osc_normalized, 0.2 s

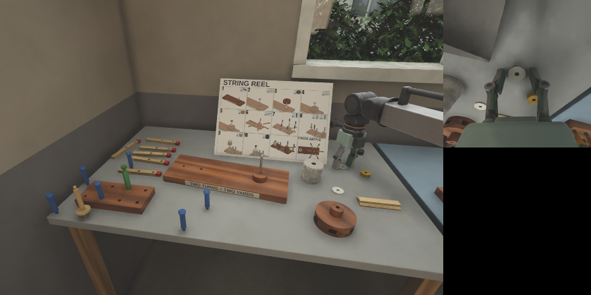R 410 -775 14, 0 0 -100, -91 -42 0, 48. Base. Camera 738 11 494, 13 -86 -49, -99 -15 0

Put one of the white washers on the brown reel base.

[0.000, 0.000, 0.000, 0.001, 0.000, -0.014, 0.49, 0.000, 0.000, 0.000]
